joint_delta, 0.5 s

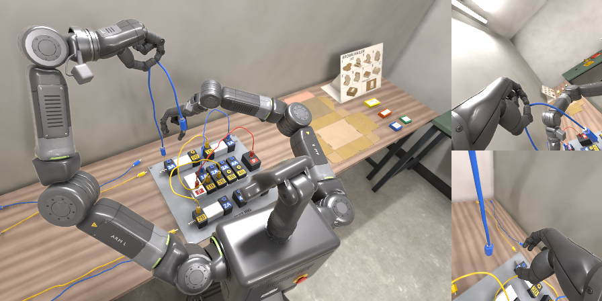R joints 108 9 -82 75 96 -64 37, 500 139 1138, -19 24 -95, 78 63 0, 45, tips 15 17 124, 24 77 126, 7 77 125, -10 40 66, -22 39 60. L joints 135 43 -66 59 144 -83 -23, 389 187 1510, 15 -64 -75, -18 73 -66, 0, tips 18 -39 107, 20 -52 109, 7 -45 63, -10 -43 56, -22 -42 51. Torso joints 276. Base. Camera -171 291 1863, 56 -32 -76, -39 -92 10

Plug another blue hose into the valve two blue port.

R500500500500500500500501t500500501i500500500m500500500r500500500l500500500 Lt500492495i501509494m500500501r500501500l500500500 B500500500
